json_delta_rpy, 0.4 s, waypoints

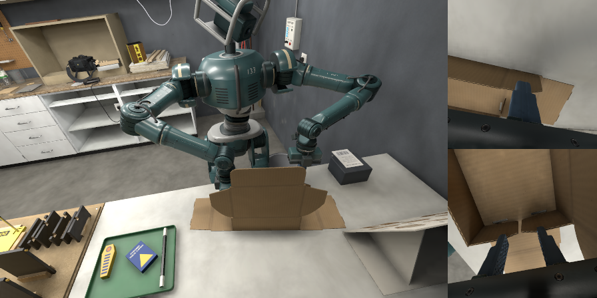R 429 -102 84, 1 0 -100, 98 -18 1, 45. L 380 192 102, 8 -5 -100, 19 98 -3, 0. Base. Camera 926 -128 711, -79 4 -61, 13 99 -10

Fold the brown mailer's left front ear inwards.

{"right": {"position": {"x": 2.7, "y": -1.0, "z": -10.0}, "rotation": {"roll": 0.0, "pitch": 0.2, "yaw": -0.1}, "grip": 0.42}, "left": {"position": {"x": 28.4, "y": 12.6, "z": -44.1}, "rotation": {"roll": -0.6, "pitch": 0.4, "yaw": -0.3}}, "base": {"forward": 0.2, "left": 0.1, "turn_left": 0.0}}
